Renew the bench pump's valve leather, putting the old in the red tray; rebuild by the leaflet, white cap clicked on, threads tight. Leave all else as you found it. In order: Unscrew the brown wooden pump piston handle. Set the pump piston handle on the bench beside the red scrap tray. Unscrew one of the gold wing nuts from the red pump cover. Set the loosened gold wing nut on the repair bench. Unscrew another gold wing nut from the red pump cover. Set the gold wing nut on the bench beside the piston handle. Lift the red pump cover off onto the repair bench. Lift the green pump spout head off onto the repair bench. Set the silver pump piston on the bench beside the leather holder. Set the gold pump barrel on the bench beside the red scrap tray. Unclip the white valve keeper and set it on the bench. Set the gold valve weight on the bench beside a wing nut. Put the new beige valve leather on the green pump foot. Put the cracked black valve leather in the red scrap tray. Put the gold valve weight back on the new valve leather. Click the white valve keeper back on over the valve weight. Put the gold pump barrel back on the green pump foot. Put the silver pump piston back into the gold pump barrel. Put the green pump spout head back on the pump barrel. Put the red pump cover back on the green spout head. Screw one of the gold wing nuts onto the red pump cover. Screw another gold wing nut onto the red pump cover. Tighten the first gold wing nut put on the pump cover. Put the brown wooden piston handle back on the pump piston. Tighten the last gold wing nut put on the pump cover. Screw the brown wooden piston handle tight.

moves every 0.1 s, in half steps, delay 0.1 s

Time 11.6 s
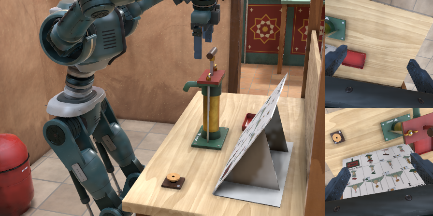C521 R529571556502596527536474590110e456528520 L543583666499600500530500596110e510540732

R495492579546518505500e492512488
R495484582551520508500e492514486
R497476583555524512500e492516486
R499464581558528515500e490516486
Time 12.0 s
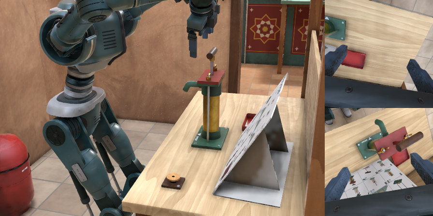C521 R528569570504585553547451574110e455530518 L543583666499600500530500596110e510540732

R500454577561532520500e487518483
R503444570564534526500e489518484
R511434561567536533500e489520484
R519428548568540537500e488518486
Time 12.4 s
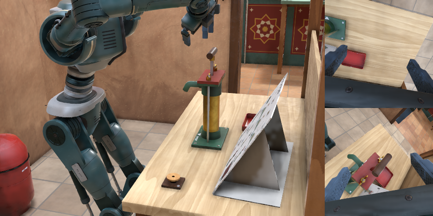C521 R528560586509556583568436536110e453533515 L543583666499600500530500596110e510540732

R531422532571544542500e485516485
R544420514572550548500e485516485
R558422493573554556500e484514487
R571428471574556561500e486512489
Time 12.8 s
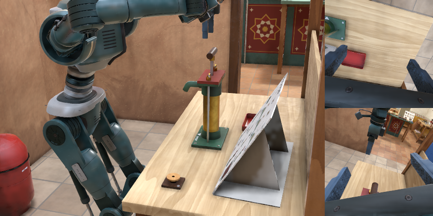C521 R535545594527516595588455482110e450536512 L543583666499600500530500596110e510540732

R579444450572558562500e486512489
R579462436567558564500e485508491
R571484426563556565500e487504493
R562500420559554564500
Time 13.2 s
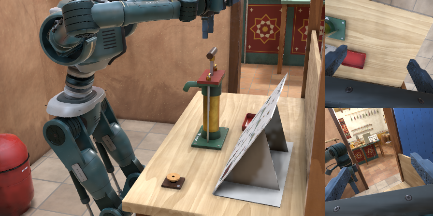C521 R552533583567491573573524436110e447538510 L543583666499600500530500596110e510540732

R550518418557554566500
R536534419553552565500
R521548422549552564500e491500496
R505556430545548563500e493506495
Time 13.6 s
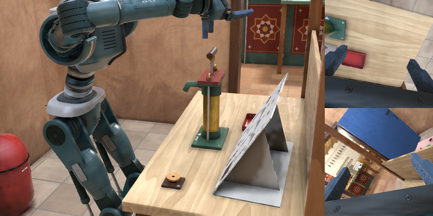C521 R561537568589503545530570436110e445537510 L543583666499600500530500596110e510540732

R489566437543546563500
R474566444539544562500
R458564453533544561500
R446562463530540559500e492494500
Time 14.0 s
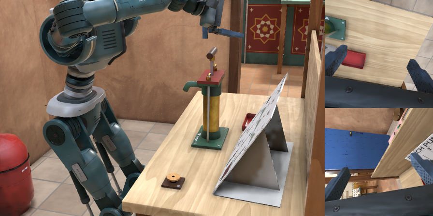C521 R558551554590540518468588464110e442536509 L543583666499600500530500596110e510540732

R436558472526538558500e494498499
R427556478524536557500
R421546485520532555500
R418540491515528552500
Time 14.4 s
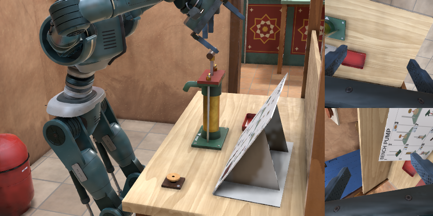C521 R544562548570571506430571493110e440536509 L543583666499600500530500596110e510540732

R414532494513526549500
R413526496510524547500e496498499
R417516497508520544500
R423512500504516542500
